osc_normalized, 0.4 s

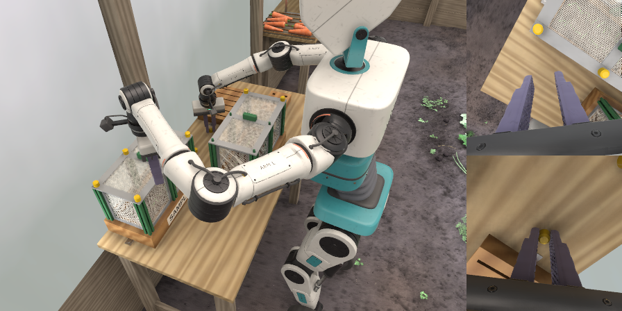R 620 -115 18, 11 -14 -98, 78 62 0, 17. L 448 400 307, 0 0 -100, 72 -69 0, 32. Base. Camera -82 867 1025, 37 -61 -70, -87 -48 -4

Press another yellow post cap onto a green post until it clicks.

[-0.001, 0.001, 0.238, 0.000, 0.000, 0.000, 1.00, 0.000, 0.000, 0.000, 0.000, 0.000, 0.000, 0.50, 0.000, 0.000, 0.000]
